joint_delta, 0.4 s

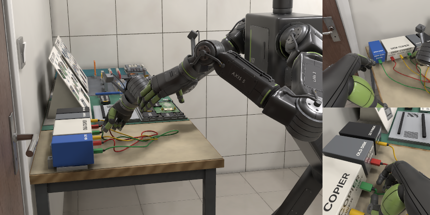R joints 56 2 -59 66 4 -101 149, 630 -66 41, 58 14 -80, 0 -98 -17, 11, tips 18 29 107, 18 66 108, 6 43 74, -10 40 66, -21 40 59. L joints 36 56 -21 122 68 -71 58, 466 188 202, 1 -58 -82, -100 -2 0, 96, tips 15 12 123, 21 -106 124, 4 -106 125, -13 -107 122, -28 -104 102. Torso joints 440. Base. Camera 688 1448 515, -17 -95 -25, -98 18 -2

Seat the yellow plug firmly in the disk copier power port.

R540442449435519489525501t500500500i500500500m500500500l500499500 L499500500500499501500500 B500500500
